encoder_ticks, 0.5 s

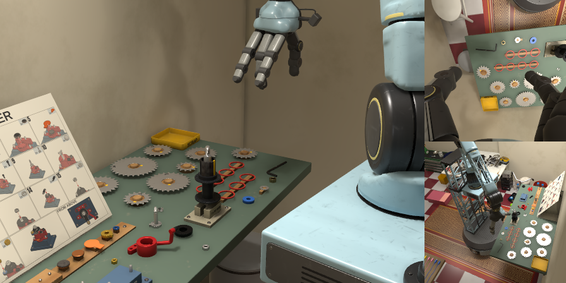R joints 52 19 20 110 -9 53 -119, 531 -346 270, -1 -1 -100, -2 100 -1, 115, tips 0 -73 176, 30 125 157, 0 65 178, -30 125 157. Torso joints 511. Camera -206 791 618, 60 -72 -36, -77 -64 0
2643,2261,2270,3299,1950,2647,691,115,0,-73,176,30,125,157,0,65,178,-30,125,157,511

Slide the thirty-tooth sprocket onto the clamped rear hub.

2526,2355,2272,3250,1909,2610,821,98,0,-67,176,30,123,158,0,57,178,-30,123,158,511
